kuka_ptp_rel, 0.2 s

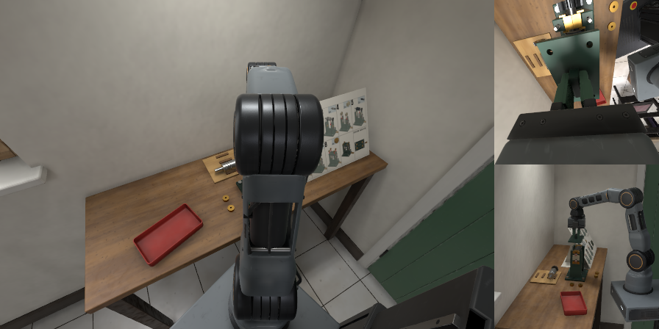R joints 46 9 100 0 71 63, 347 -297 1020, 0 0 -100, -95 32 0, 14. Torso joints 414. Base. Head -45 46. Camera -3 109 1443, 49 -49 -72, -71 -70 0

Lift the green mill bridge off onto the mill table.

PTP_REL {A1 -6.29, A2 -0.44, A3 -0.66, A4 0.00, A5 1.13, A6 6.29}
GRIP(0.5)
